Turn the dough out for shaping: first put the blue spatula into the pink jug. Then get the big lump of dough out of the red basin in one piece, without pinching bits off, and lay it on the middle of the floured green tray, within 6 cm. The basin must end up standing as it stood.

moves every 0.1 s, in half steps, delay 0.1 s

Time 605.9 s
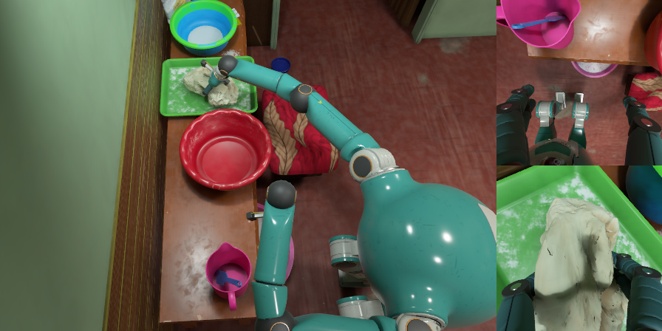C562 R454834516464587534551487585089t500447647i512554648m488553648e538780457 L514788347501600500493500600126t500575645i512426647m488426647e511752276

Rt500489497i500506499m500515497
Rt500499500m500508498
Rt500504501m500498500
Rm500495501
Rm500494501
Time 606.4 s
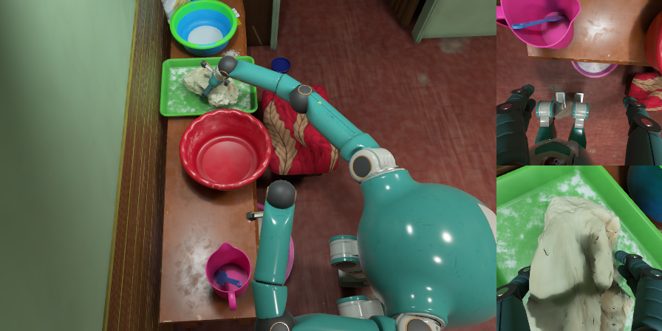C562 R454834516464587534551488585107t500438645i512560647m488565646e538780457 L514788347501600500493500600126t500575645i512426647m488426647e511752276

hold
hold
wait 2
R500504500
hold
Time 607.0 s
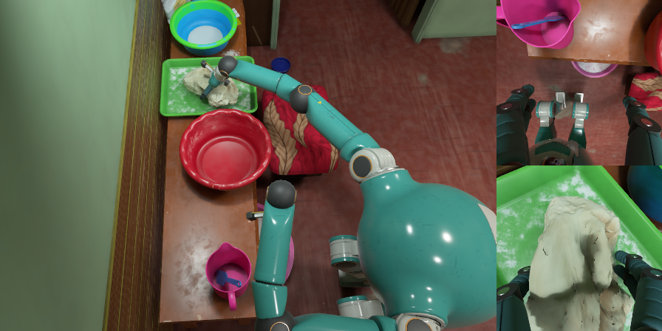C562 R454835516464587534551488585105t500438645i512560647m488560646e538780456 L514788347501600500493500600126t500575645i512426647m488426647e511752276

hold
hold
R505488495t500493500i500507500m500507500
R511476490t500488500i500513500m500512500
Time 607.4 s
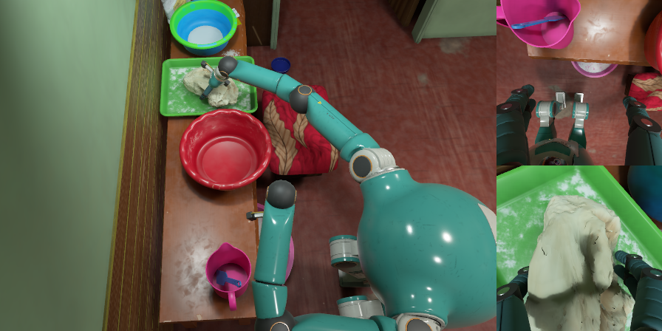C562 R454835516464587534551488585105t500438645i512560647m488560646e538780456 L514788347501600500493500600126t500575645i512426647m488426647e511752276

R515466489m500512500
R516460485
R521446480t500498500
R528430476
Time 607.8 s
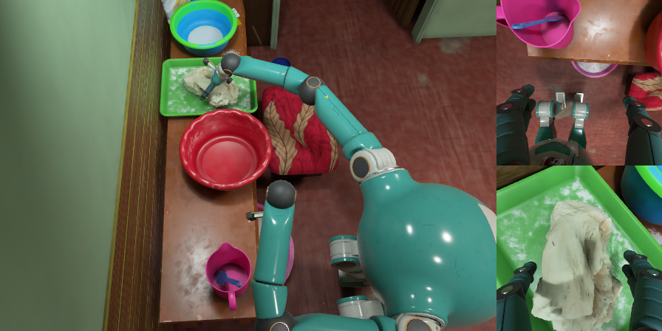C562 R458825512463586535551487585126t500426645i512573647m488574646e548772463 L514788347501600500493500600126t500575645i512426647m488426647e511752276

R531416472
R534412469
R534412469
R529418472
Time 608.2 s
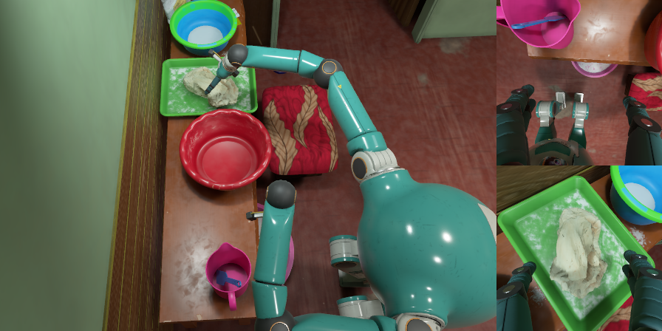C562 R465806506463586535550487585126t500426645i512573647m488573646e558753465 L514788347501600500493500600126t500575645i512426647m488426647e511752276

R523436479e521438491
R518454486e516462493
R510476492e511480496
R505492497500502498500e500494498
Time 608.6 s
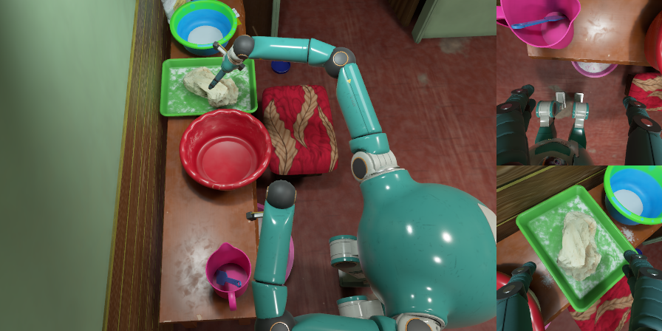C562 R469796502463586534550487585126t500426645i512573647m488573646e562743463 L514788347501600500493500600126t500575645i512426647m488426647e511752276

hold
hold
hold
hold
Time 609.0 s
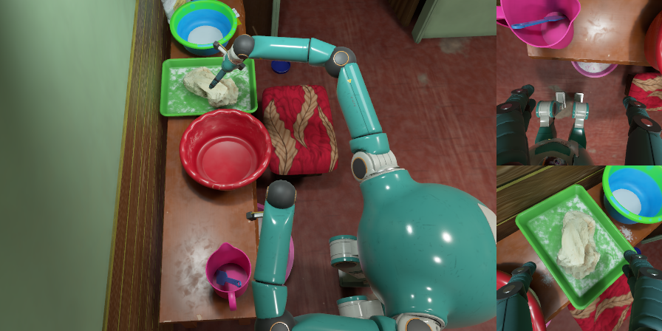C562 R469795502464587535551487585126t500426645i512573647m488573646e562743463 L514788347501600500493500600126t500575645i512426647m488426647e511752276

hold
hold
hold
hold
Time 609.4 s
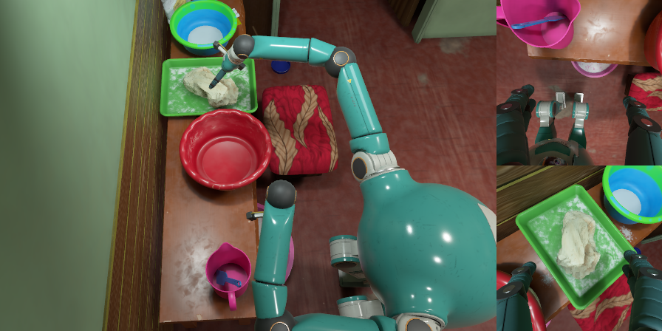C562 R469795502464587535551487585126t500426645i512573647m488573646e562743463 L514788347501600500493500600126t500575645i512426647m488426647e511752276

hold
hold
hold
hold
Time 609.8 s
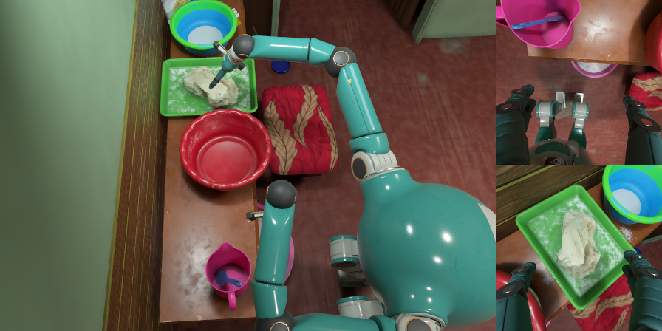C562 R469795502464587535551487585126t500426645i512573647m488573646e562743463 L514788347501600500493500600126t500575645i512426647m488426647e511752276

done
